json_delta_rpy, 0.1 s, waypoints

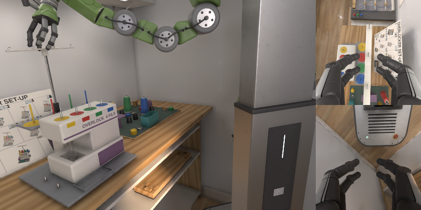R 229 -117 650, 0 0 -100, 0 100 0, 40, tips 18 -28 146, 18 28 147, -18 28 147, -18 -28 147. L 125 835 1269, -31 31 -90, 71 70 0, 40, tips 18 28 147, 18 -28 147, -18 -28 146, -18 29 147. Base. Camera -758 586 1236, 94 -20 -27, -22 -97 -7

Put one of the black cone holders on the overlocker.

{"right": {"position": {"x": 0.0, "y": -0.2, "z": -0.1}, "rotation": {"roll": 0.1, "pitch": 0.0, "yaw": 0.0}, "index": {"index_x": 0.0, "index_y": 0.3, "index_z": 0.1}, "middle": {"middle_x": 0.0, "middle_y": 0.3, "middle_z": 0.1}, "ring": {"ring_x": 0.0, "ring_y": -0.3, "ring_z": 0.1}}, "left": {"position": {"x": 83.8, "y": -36.6, "z": 18.5}, "rotation": {"roll": -1.9, "pitch": -9.0, "yaw": -0.9}, "thumb": {"thumb_x": 0.0, "thumb_y": 0.4, "thumb_z": -0.7}, "index": {"index_x": 0.0, "index_y": -0.1, "index_z": -0.1}, "middle": {"middle_x": 0.0, "middle_y": -0.1, "middle_z": -0.1}, "ring": {"ring_x": 0.0, "ring_y": 0.5, "ring_z": 0.0}}, "base": {"forward": 0.1, "left": 0.0, "turn_left": 0.0}}
